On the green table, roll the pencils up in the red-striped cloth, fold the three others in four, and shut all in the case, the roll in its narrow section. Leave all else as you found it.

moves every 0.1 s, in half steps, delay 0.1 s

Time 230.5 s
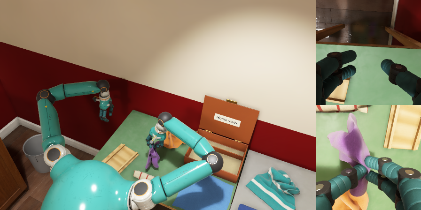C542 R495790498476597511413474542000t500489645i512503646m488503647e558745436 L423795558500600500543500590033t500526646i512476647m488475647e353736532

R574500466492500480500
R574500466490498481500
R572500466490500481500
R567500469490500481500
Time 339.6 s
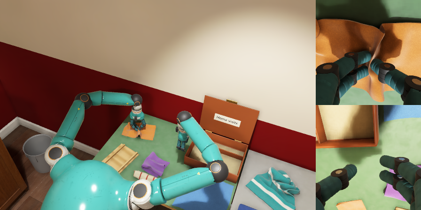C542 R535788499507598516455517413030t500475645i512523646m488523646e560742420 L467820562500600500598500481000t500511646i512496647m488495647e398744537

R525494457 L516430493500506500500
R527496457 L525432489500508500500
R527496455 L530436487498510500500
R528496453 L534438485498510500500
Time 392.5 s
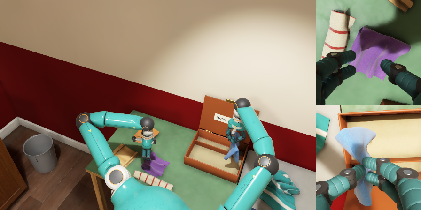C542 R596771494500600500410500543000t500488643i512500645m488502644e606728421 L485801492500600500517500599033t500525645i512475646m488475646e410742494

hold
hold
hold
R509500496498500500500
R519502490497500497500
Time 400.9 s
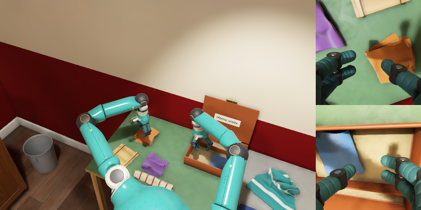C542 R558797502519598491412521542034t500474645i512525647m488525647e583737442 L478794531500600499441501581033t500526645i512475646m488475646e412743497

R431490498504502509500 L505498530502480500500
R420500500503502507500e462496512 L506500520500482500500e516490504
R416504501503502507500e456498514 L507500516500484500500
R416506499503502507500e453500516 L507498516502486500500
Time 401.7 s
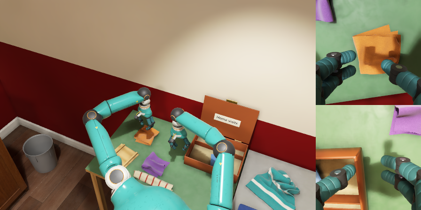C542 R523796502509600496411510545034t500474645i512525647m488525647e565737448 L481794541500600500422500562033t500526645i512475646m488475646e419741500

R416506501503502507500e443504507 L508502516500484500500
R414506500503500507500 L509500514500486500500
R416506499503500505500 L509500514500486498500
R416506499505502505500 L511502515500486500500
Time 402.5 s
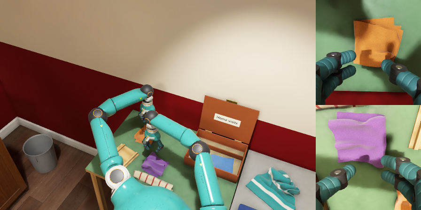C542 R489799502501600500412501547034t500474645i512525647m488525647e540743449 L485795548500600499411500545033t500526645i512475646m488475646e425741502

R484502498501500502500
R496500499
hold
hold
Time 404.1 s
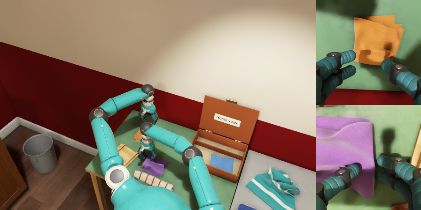C542 R484822504500600500412500548025t500479646i512520647m488521647e537755452 L485795548500600500410500543033t500526645i512475646m488475646e425741503

R500510500
hold
hold
hold
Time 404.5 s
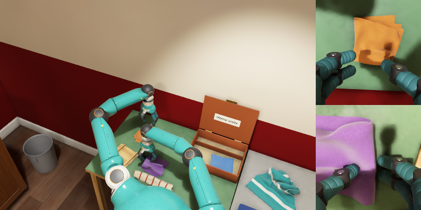C542 R484824504500600500412500548026t500478646i512521647m488521647e537756452 L485795548500600500410500543033t500526645i512475646m488475646e425741503

R500500500
R500502500
R500504500
R500504500
R500504500
hold
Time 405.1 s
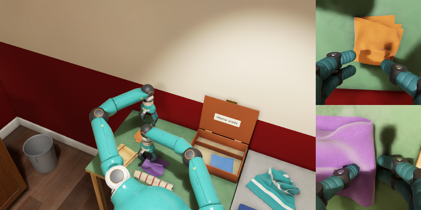C542 R484825504500600500412500548026t500478646i512521647m488521647e538756452 L485795548500600500410500543033t500526645i512475646m488475646e425741503

R500502500
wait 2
Rt500505500i500494500m500495500
hold
Rt500505500m500495500
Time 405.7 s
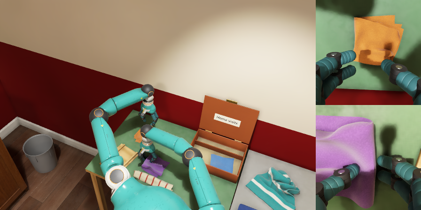C542 R484825504500600500412500548020t500481646i512517647m488518647e538757452 L485795548500600500410500543033t500526645i512475646m488475646e425741503

Rt500505500i500494500m500495500
R500502500t500505500i500494500m500495500
Rt500505500i500494500m500495500
R500504500t500506500i500494500m500494500
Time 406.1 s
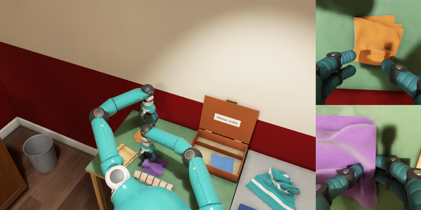C542 R484825504500600500412500548010t500485646i512512647m488513647e538757452 L485795548500600500410500543033t500526645i512475646m488475646e425741503

Rt500506500i500494500m500494500
Rt500506499i500493499m500493499
Rt500501499i500493499m500492499
R500504500t500501499i500493499m500492499
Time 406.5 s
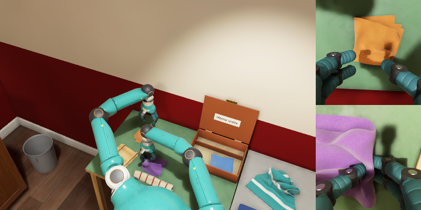C542 R484825504500600500412500548003t500488646i512507647m488510648e538757452 L485795548500600500410500543033t500526645i512475646m488475646e425741503

Rt500502499i500495499m500497498
Rt500510496i500494497m500493496
Rt500516493i500490494m500488494
Rt500521490i500486492m500485493
Rt500519491
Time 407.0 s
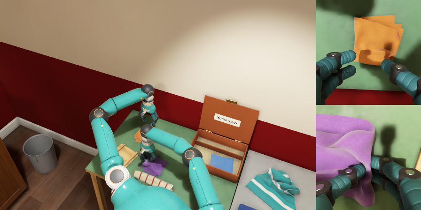C542 R484825504500600500412500548000t500489645i512505647m488507647e538757452 L485795548500600500410500543033t500526645i512475646m488475646e425741503

hold
hold
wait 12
R502492499
R502478499
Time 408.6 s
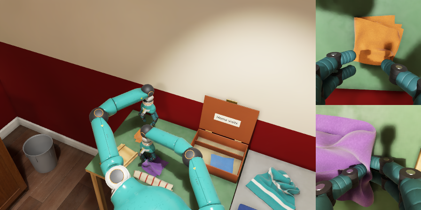C542 R485824503500600500412500548000t500490645i512505647m488507646e538756452 L485795548500600500410500543033t500526645i512475646m488475646e425741503

R506462499
R509452498
R515450495
R518450494500498500500
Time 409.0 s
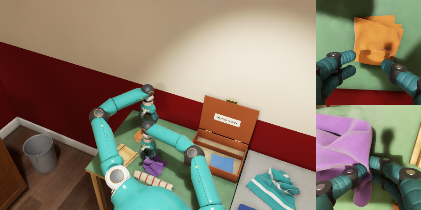C542 R487815503500600500412500548000t500490645i512505647m488506646e541751451 L485795548500600500410500543033t500526645i512475646m488475646e425741503

R520450492e522464495
R523450491e522464495
R525450491e524466493
R525452491498498500500e525470491
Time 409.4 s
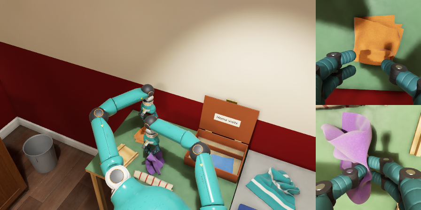C542 R491804501500600501412500547000t500490645i512505647m488506646e546743450 L485795548500600500410500543033t500526645i512475646m488475646e425741503

R526452494
R527452492500498500500
R529454490500498500500
R530454493
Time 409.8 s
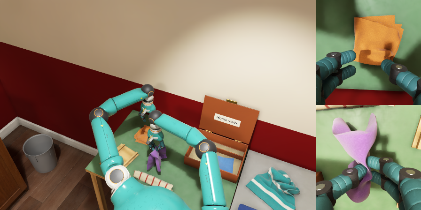C542 R497793499500600501411500545000t500490645i512505647m488506646e552737448 L485795548500600500410500543033t500526645i512475646m488475646e425741503

R530454493498498500500
R529454490
R529456490500498500500e522470485
R530456493
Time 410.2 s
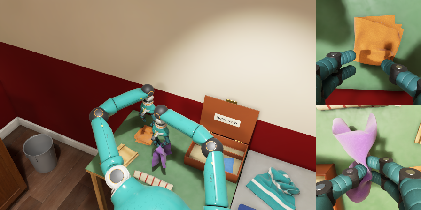C542 R504783497500600500410500544000t500490645i512505646m488506646e558732446 L485795548500600500410500543033t500526645i512475646m488475646e425741503

R529458492
R524464493498498500500
R520474494
R511482496i500487494
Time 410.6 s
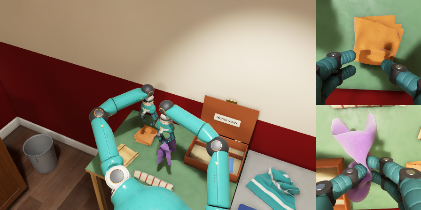C542 R509776496500600500410500543000t500490645i512505646m488506646e561728443 L485795548500600500410500543033t500526645i512475646m488475646e425741503

R505490497
R502496500
hold
hold
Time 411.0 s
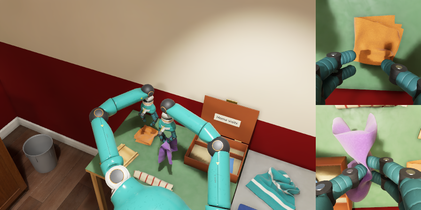C542 R510774496500600499410500543000t500490645i512505647m488506646e562728443 L485795548500600500410500543033t500526645i512475646m488475646e425741503

hold
hold
hold
hold
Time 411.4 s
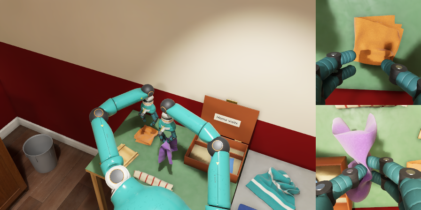C542 R510774496500600499410500543000t500490645i512505647m488506646e562728443 L485795548500600500410500543033t500526645i512475646m488475646e425741503

hold
hold
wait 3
R516500500
R535498500
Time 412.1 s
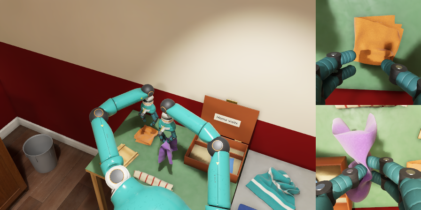C542 R511774496500600499410500543000t500490645i512505647m488506646e563728443 L485795548500600500410500543033t500526645i512475646m488475646e425741503

R543498500502500499500
R545500500501500496500
R557500501501500494500e536492488
R571498502501498494500e545492484
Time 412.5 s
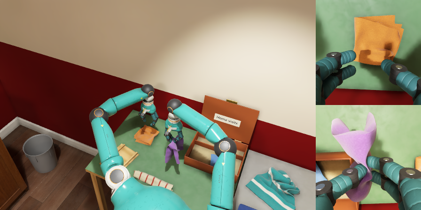C542 R522774496502600501410502543000t500490645i512505647m488506646e571727441 L485795548500600500410500543033t500526645i512475646m488475646e425741503

R582496501501500496500e551496483
R584498501499500496500e550500481
R582498501499500494500
R580498500501500494500
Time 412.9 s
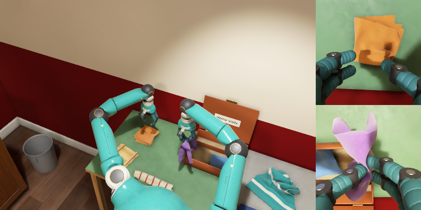C542 R540773496506600501410505543000t500490645i512505647m488506646e582726437 L485795548500600500410500543033t500526645i512475646m488475646e425741503

R581498498501500494500
R583500495499500494500
R580502490499500494500e543498473
R579502488499500494500e542496471
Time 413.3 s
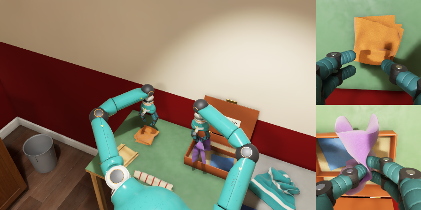C542 R558774495510600501410508543000t500490645i512505647m488506646e592727432 L485795548500600500410500543033t500526645i512475646m488475646e425741503

R579502486499500494500e542500471
R579504486499500494500e542506471
R579504486499500494500e540506470
R580504484499500496500e538506470
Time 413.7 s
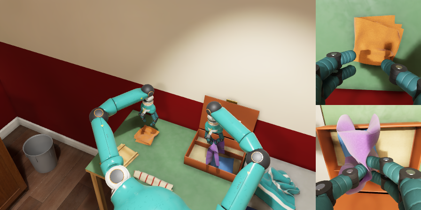C542 R575774492514599501410512543000t500490645i512505647m488506646e601728426 L485795548500600500410500543033t500526645i512475646m488475646e425741503

R580504484499500494500e536506469
R580504484499500494500e534506471
R579502486499500494500e532508470
R579504486499500494500e529510472
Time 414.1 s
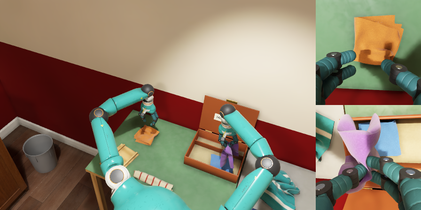C542 R593775488518598501411516542000t500490645i512505647m488506646e609729419 L485795548500600500410500543033t500526645i512475646m488475646e425741503

R580504484499498494500e527508472
R580502484499498494500e525506473
R579502486499500494500e522508474
R575506487499500494500e520508478
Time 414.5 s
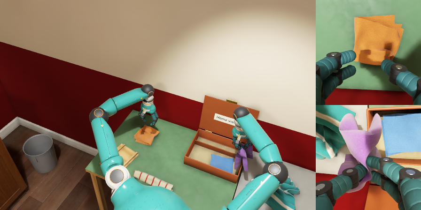C542 R610776485522598501411520542000t500490645i512505647m488506646e614731413 L485795548500600500410500543033t500526645i512475646m488475646e425741503

R550512489497500495500
R522520493497500493500
R510530494496500491500
R509538496496500491500
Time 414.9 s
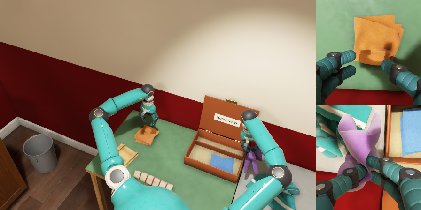C542 R618780483527596499412525541000t500490645i512505647m488506646e617733411 L485795548500600500410500543033t500526645i512475646m488475646e425741503

R504544499496500491500
R496546501495500488500
R484542507495500488500
R477538511494500490500e483504527
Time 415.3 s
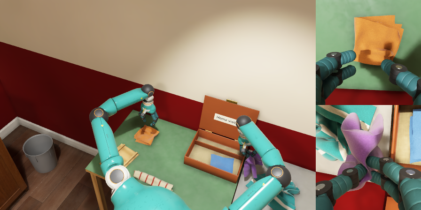C542 R617789483534594495415533540000t500490645i512505647m488506646e616736414 L485795548500600500410500543033t500526645i512475646m488475646e425741503

R470532513494500490500
R463526516494500490500
R461524517496500491500
R460524519496502493500
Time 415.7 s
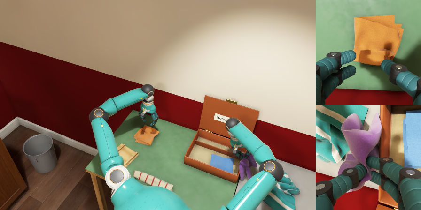C542 R610796487541591491418541539000t500490645i512505647m488506646e611737422 L485795548500600500410500543033t500526645i512475646m488475646e425741503

R461522517494502492500
R463522518494500492500
R463524518495500495500
R463526518497502497500
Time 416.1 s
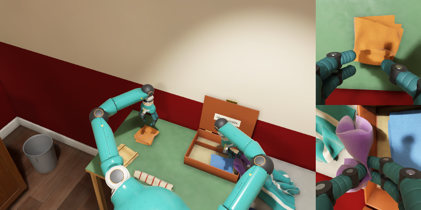C542 R602801491546588487420547538000t500490645i512505647m488506646e604740430 L485795548500600500410500543033t500526645i512475646m488475646e425741503

R465524516497502497500
R472520514497502497500e471508526
R479514511496500499500e474504523
R484508507498500500500
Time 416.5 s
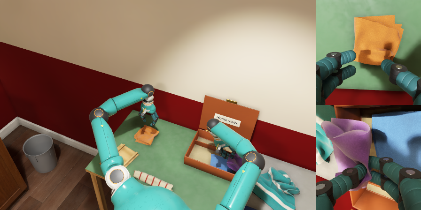C542 R596805494547587484421549537000t500490645i512505647m488506646e598742436 L485795548500600500410500543033t500526645i512475646m488475646e425741503

R493506503
hold
R500500500
hold
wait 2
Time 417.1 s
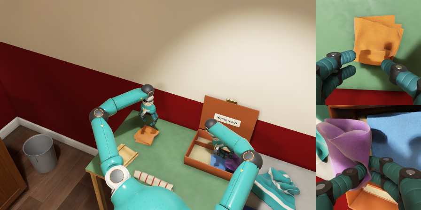C542 R595806494547587484422550537000t500490645i512505647m488506646e598743437 L485795548500600500410500543033t500526645i512475646m488475646e425741503

R504492499
R507484497501500502500
R512474495503500505500
R516468493503500505500
R516466492504500507500
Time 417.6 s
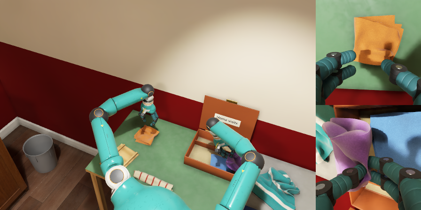C542 R597802493545588485420547538000t500490645i512505647m488506646e600740434 L485795548500600500410500543033t500526645i512475646m488475646e425741503

R516466492504500507500
R519468490504498507500
R523468489504498507500
R527470488506500510500
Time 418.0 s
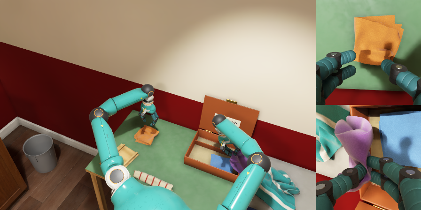C542 R600794491540591489418542539000t500490645i512505647m488506646e605737428 L485795548500600500410500543033t500526645i512475646m488475646e425741503

R527474488507500512500
R530478487509500514500
R532480485508500516500e530492460
R530484485507500514500
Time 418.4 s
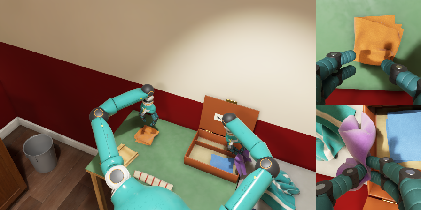C542 R606789489531595494414531541000t500490645i512505647m488506646e612736420 L485795548500600500410500543033t500526645i512475646m488475646e425741503

R526486488505500512500
R519490490506500510500
R516492493504500507500
hold
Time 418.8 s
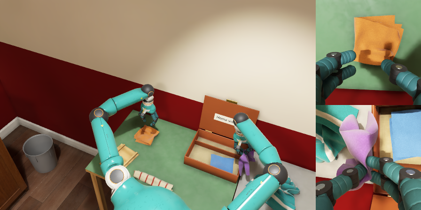C542 R611786486523597499412522542000t500490645i512505647m488506646e616736414 L485795548500600500410500543033t500526645i512475646m488475646e425741503

hold
hold
hold
hold
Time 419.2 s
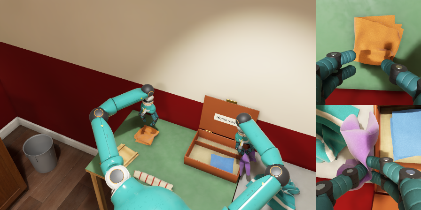C542 R612786486522597499411521542000t500490645i512505647m488506646e616736414 L485795548500600500410500543033t500526645i512475646m488475646e425741503

hold
hold
hold
hold
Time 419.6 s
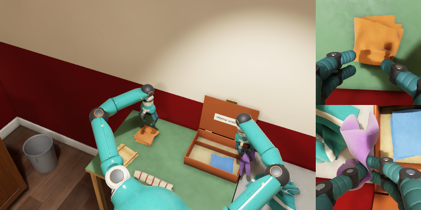C542 R612786486522597499411521542000t500490645i512505647m488506646e616736414 L485795548500600500410500543033t500526645i512475646m488475646e425741503

hold
hold
hold
R495502503497500495500
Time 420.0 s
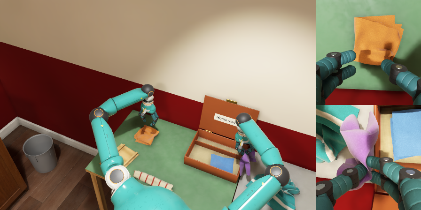C542 R612786486522597499411521542000t500490645i512505647m488506646e616736414 L485795548500600500410500543033t500526645i512475646m488475646e425741503

R488506505496500491500
R481510510493500484500
R477512511491500479500
R473514512489500479500
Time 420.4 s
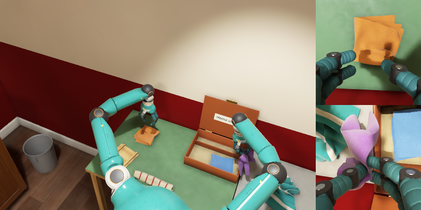C542 R609788487531595495414530541000t500490645i512505647m488506646e612735420 L485795548500600500410500543033t500526645i512475646m488475646e425741503

R473516512489500479500
R474516512489500477500
R473518512489500477500
R473520512489500479500e455506543
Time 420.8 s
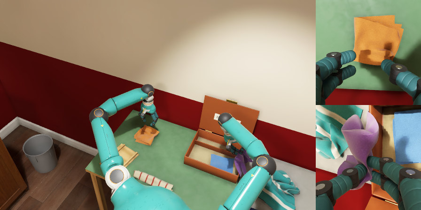C542 R604791490546588487420548538000t500490645i512505647m488506646e603736429 L485795548500600500410500543033t500526645i512475646m488475646e425741503

R474522512489502479500e451506542
R474522512489502477500e445506542
R474526512489500479500e441504540
R477528511489500479500e442510538
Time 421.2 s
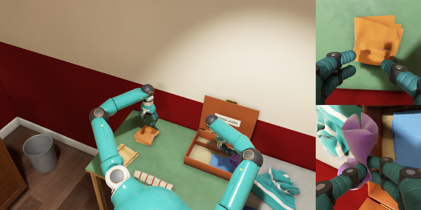C542 R598795492560577479430563533000t500490645i512505647m488506646e592737438 L485795548500600500410500543033t500526645i512475646m488475646e425741503

R479530509489500479500e439516539
R482530508488500481500e442520536
R484526508492500482500e452522528
R488520505495500486500
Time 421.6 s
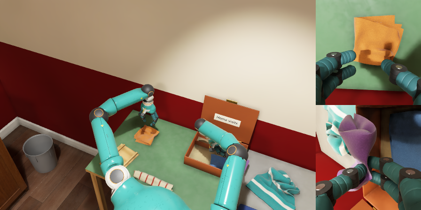C542 R594801494571565473441576528000t500490645i512505647m488506646e580741446 L485795548500600500410500543033t500526645i512475646m488475646e425741503

R493514504496500491500
R498506501
hold
R500500500
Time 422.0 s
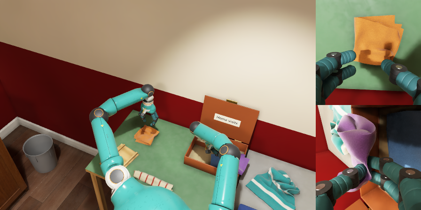C542 R593804495574560471445580526000t500490645i512505647m488506646e577744447 L485795548500600500410500543033t500526645i512475646m488475646e425741503

hold
hold
R496504501498502500500
R493508504
R488514505499500498500
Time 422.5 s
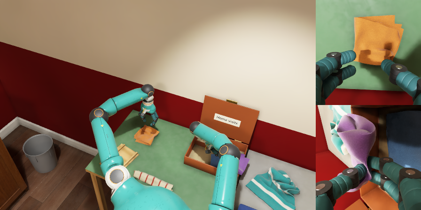C542 R592804495574560470446580526000t500490645i512505647m488506646e576745448 L485795548500600500410500543033t500526645i512475646m488475646e425741503

R486516507499500498500
R484518508499502498500
R481518510499502498500
R482520508
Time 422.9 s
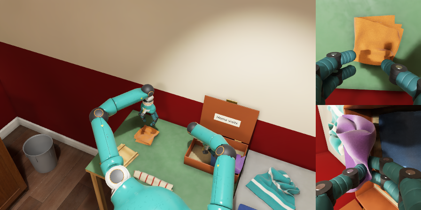C542 R589808497575559469447581525000t500490645i512505647m488506646e572750450 L485795548500600500410500543033t500526645i512475646m488475646e425741503

R482518508499500498500
R483516510
R481516510
R482514508
